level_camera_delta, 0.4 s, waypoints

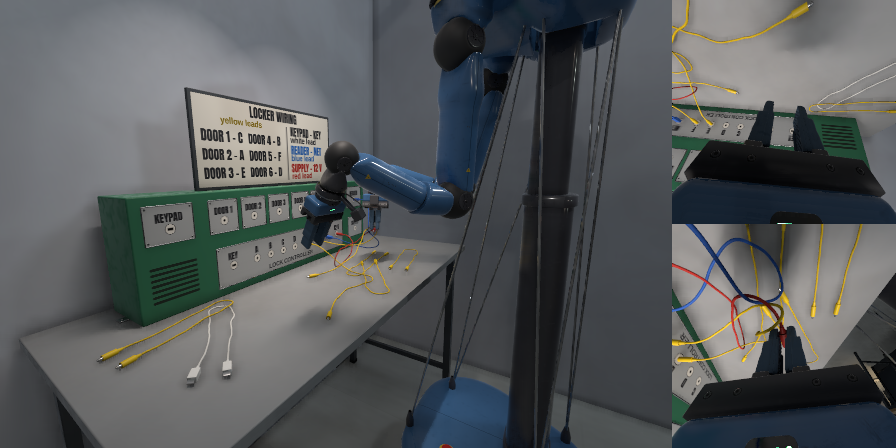R 144 211 1161, -7 97 -24, 96 0 -28, 11. L -62 169 752, -34 88 33, -70 0 -72, 30. Base. Camera 1157, 0 17 99, 100 2 0

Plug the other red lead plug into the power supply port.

R535506580499568500490 L500500500 B500500500
